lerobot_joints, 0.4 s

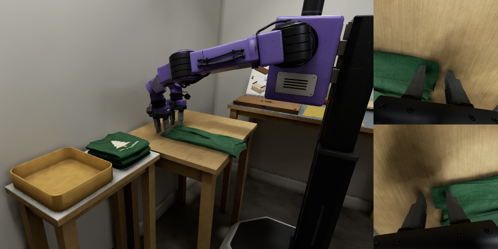R joints 80 5 67 47 -50 -78 -29, 582 -36 747, -9 10 -99, -100 0 10, 38. L joints 76 16 77 56 -60 -82 -27, 580 89 747, -9 -11 -99, 100 0 -9, 38. Torso joints 733. Base. Camera -11 920 1149, 46 -82 -34, -87 -50 4
{"right_j1.pos": 79.9, "right_j2.pos": 4.7, "right_j3.pos": 67.2, "right_j4.pos": 47.0, "right_j5.pos": -50.1, "right_j6.pos": -78.2, "right_j7.pos": -28.7, "right_grip.pos": 40, "left_j1.pos": 76.2, "left_j2.pos": 16.1, "left_j3.pos": 77.5, "left_j4.pos": 56.2, "left_j5.pos": -60.3, "left_j6.pos": -81.8, "left_j7.pos": -27.5, "left_grip.pos": 40, "t1.pos": 732.8, "forward.pos": 0.0, "left.pos": 0.0, "turn_left.pos": 0.0}

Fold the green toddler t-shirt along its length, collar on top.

{"right_j1.pos": 78.6, "right_j2.pos": 3.7, "right_j3.pos": 66.9, "right_j4.pos": 44.9, "right_j5.pos": -50.4, "right_j6.pos": -77.4, "right_j7.pos": -29.8, "right_grip.pos": 40, "left_j1.pos": 75.2, "left_j2.pos": 15.2, "left_j3.pos": 77.3, "left_j4.pos": 54.4, "left_j5.pos": -60.8, "left_j6.pos": -80.7, "left_j7.pos": -28.7, "left_grip.pos": 40, "t1.pos": 732.8, "forward.pos": 0.0, "left.pos": 0.0, "turn_left.pos": 0.0}
